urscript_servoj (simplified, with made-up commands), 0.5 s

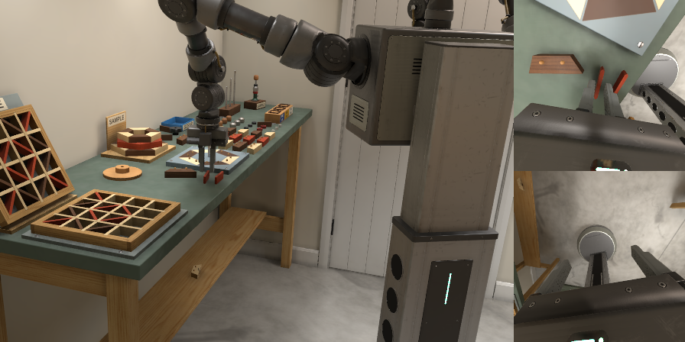R joints 134 21 -99 129 -67 36 -158, 367 -121 303, 0 0 -100, 0 -100 0, 110. L joints -29 118 -17 126 -37 -4 -69, 298 524 39, 0 0 -100, -27 -96 0, 18. Torso joints 773. Base. Camera -1171 665 505, 93 -18 -30, -18 -98 5
right: servoj([2.3391, 0.3627, -1.7299, 2.2557, -1.1773, 0.6252, -2.7507])
right: rq_move(0)
left: servoj([-0.5098, 2.0583, -0.2903, 2.1960, -0.6422, -0.0726, -1.1964])
left: rq_move(214)
set_torso([0.773])
set_base([0.000, 0.000, 0.0000])

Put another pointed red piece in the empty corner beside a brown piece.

left: servoj([-0.5824, 2.0270, -0.2475, 2.1763, -0.6354, -0.1077, -1.2080])
set_base([0.000, 0.000, 0.0003])
